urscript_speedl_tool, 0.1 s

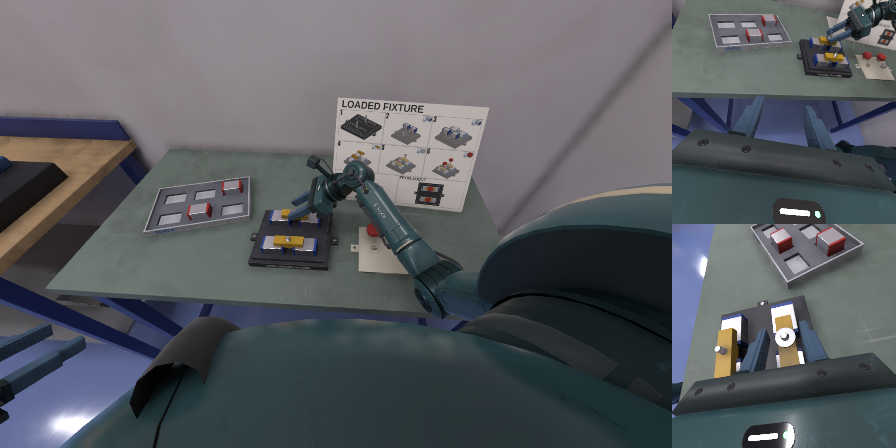R -114 489 469, -81 59 5, 7 1 100, 42. L -395 368 96, 23 56 80, 96 0 -28, 54. Base. Head -26 50. Camera 569, 0 76 65, 100 0 0

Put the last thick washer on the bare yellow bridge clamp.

speedl(in_tool([0.024, -0.005, -0.043, -0.04, 0.00, 0.02]), a=5) # right
rq_move(157) # right
speedl(in_tool([0.000, 0.000, 0.000, 0.00, 0.00, 0.00]), a=5) # left
rq_move(130) # left
set_base([0.000, 0.000, 0.00])
set_head([0.00, 0.00])
